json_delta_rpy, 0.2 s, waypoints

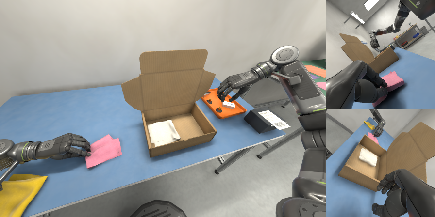R 442 -445 962, 8 9 -99, 22 97 10, 30, tips 15 24 125, 21 69 125, 4 69 125, -12 70 122, -28 72 109. L 416 191 829, 0 -63 -78, 1 78 -63, 0, tips 16 -40 125, 23 -51 126, 3 -46 125, -13 -47 121, -27 -49 109. Base. Head -17 36. Camera 155 -27 1273, 68 -24 -70, -29 -96 5

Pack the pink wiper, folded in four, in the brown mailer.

{"right": {"position": {"x": 0.4, "y": 0.4, "z": -0.2}, "rotation": {"roll": -0.1, "pitch": 0.0, "yaw": 0.3}, "grip": 0.32, "thumb": {"thumb_x": 0.1, "thumb_y": -0.5, "thumb_z": 0.0}, "index": {"index_x": -0.1, "index_y": -1.7, "index_z": 0.0}, "middle": {"middle_x": 0.0, "middle_y": 0.1, "middle_z": 0.0}, "ring": {"ring_x": 0.0, "ring_y": -0.5, "ring_z": 0.0}, "little": {"little_x": 0.0, "little_y": 0.4, "little_z": 0.0}}, "left": {"position": {"x": -4.2, "y": 6.6, "z": -1.7}, "rotation": {"roll": 0.0, "pitch": 0.1, "yaw": -0.1}, "thumb": {"thumb_x": 0.0, "thumb_y": -14.2, "thumb_z": -4.9}, "index": {"index_x": -2.5, "index_y": 10.8, "index_z": -3.7}, "middle": {"middle_x": 0.8, "middle_y": 3.1, "middle_z": -2.4}, "ring": {"ring_x": 0.0, "ring_y": 0.1, "ring_z": 0.0}, "little": {"little_x": 0.3, "little_y": -0.7, "little_z": -0.1}}, "base": {"forward": 0.0, "left": 0.2, "turn_left": 0.0}, "head": {"pan": -0.1, "tilt": 0.0}}
